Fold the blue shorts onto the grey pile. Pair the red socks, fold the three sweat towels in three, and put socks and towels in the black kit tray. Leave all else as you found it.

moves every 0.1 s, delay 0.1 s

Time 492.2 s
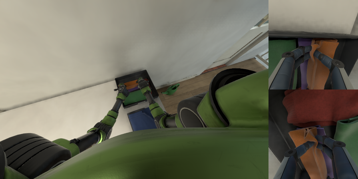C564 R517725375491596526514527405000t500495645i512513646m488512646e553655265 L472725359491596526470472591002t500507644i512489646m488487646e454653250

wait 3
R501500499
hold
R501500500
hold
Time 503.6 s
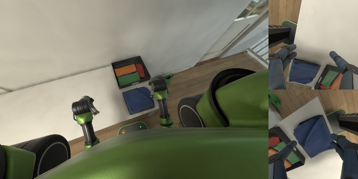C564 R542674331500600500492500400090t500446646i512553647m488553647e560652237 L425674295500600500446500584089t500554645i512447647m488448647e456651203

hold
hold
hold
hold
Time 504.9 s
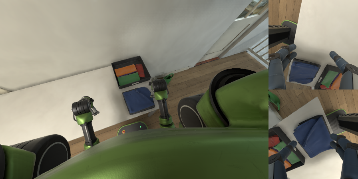C564 R542674331500600500492500400090t500446646i512553647m488553647e560652237 L426674295500600500446500584089t500554645i512447647m488448647e455651203

done
